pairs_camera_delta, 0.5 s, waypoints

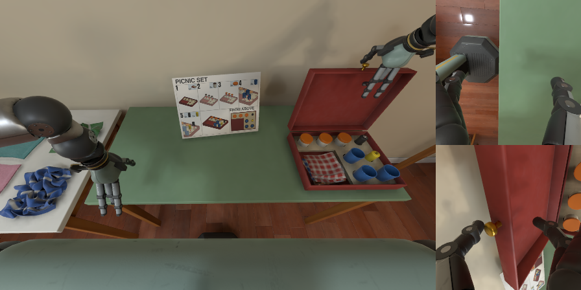R 576 -287 607, 1 9 100, -1 100 -9, 74, tips 0 -47 145, 23 102 129, 0 45 147, -23 103 129. L -323 130 543, 0 58 81, 0 -81 58, 126, tips 0 76 144, 23 -103 129, 0 -74 146, -23 -103 129. Base. Head 0 54. Camera 670, 0 -58 -81

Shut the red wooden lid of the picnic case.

R: position x=+0 y=+17 z=-15 rotation rx=-2.2 ry=+0.0 rz=+0.0 grip=+1 thumb thumb_x=+0 thumb_y=+0 thumb_z=+0 index index_x=+0 index_y=+0 index_z=+0 middle middle_x=+0 middle_y=+0 middle_z=+0 ring ring_x=+0 ring_y=+0 ring_z=+0 | L: position x=+0 y=+0 z=+0 rotation rx=+0.0 ry=+0.1 rz=+0.0 thumb thumb_x=+0 thumb_y=+0 thumb_z=+0 index index_x=+0 index_y=+0 index_z=+0 middle middle_x=+0 middle_y=+0 middle_z=+0 ring ring_x=+0 ring_y=+1 ring_z=+0 | base forward=+0 left=+0 turn_left=+0.0
